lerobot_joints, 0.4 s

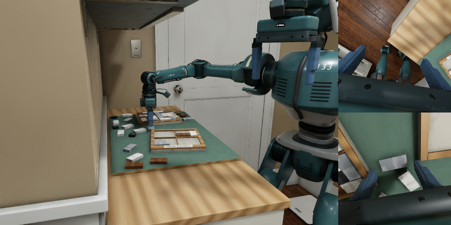R joints 76 91 -81 87 -90 86 28, 361 -578 55, 0 0 -100, 53 85 0, 74. L joints 133 18 -111 72 -50 98 -131, 480 96 335, 0 0 -100, 0 -100 0, 110. Torso joints 353. Base. Camera 1024 361 398, -62 -74 -25, -77 64 -1
{"right_j1.pos": 76.4, "right_j2.pos": 91.0, "right_j3.pos": -81.1, "right_j4.pos": 87.3, "right_j5.pos": -89.5, "right_j6.pos": 85.5, "right_j7.pos": 28.3, "right_grip.pos": 67, "left_j1.pos": 133.0, "left_j2.pos": 18.2, "left_j3.pos": -111.0, "left_j4.pos": 71.7, "left_j5.pos": -50.1, "left_j6.pos": 98.3, "left_j7.pos": -131.2, "left_grip.pos": 100, "t1.pos": 352.8, "forward.pos": 0.0, "left.pos": 0.0, "turn_left.pos": 0.0}

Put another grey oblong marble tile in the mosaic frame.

{"right_j1.pos": 75.7, "right_j2.pos": 91.3, "right_j3.pos": -81.6, "right_j4.pos": 87.8, "right_j5.pos": -89.4, "right_j6.pos": 84.4, "right_j7.pos": 28.4, "right_grip.pos": 67, "left_j1.pos": 133.0, "left_j2.pos": 18.2, "left_j3.pos": -111.0, "left_j4.pos": 71.7, "left_j5.pos": -50.1, "left_j6.pos": 98.3, "left_j7.pos": -131.1, "left_grip.pos": 100, "t1.pos": 352.8, "forward.pos": -0.1, "left.pos": -0.1, "turn_left.pos": 0.0}
